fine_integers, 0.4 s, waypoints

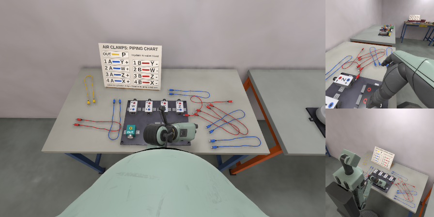R 444 -103 155, 54 -2 -84, -8 -100 -3, 83, tips 20 -13 147, 20 125 148, 8 53 89, -13 49 80. Base. Head 0 56. Camera 101 0 822, 56 0 -83, 0 -100 0
44422,-10291,15537,-29996,1415,-8902,8255,1977,-1266,14726,1969,12537,14822,811,5261,8921,-1319,4875,7978,0,0,0,14,9773

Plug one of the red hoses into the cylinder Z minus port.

45211,-11965,15567,-29955,186,-8336,5903,1988,491,14848,1971,10818,14985,812,5263,8934,-1317,4876,7990,-14,0,-1,12,9773
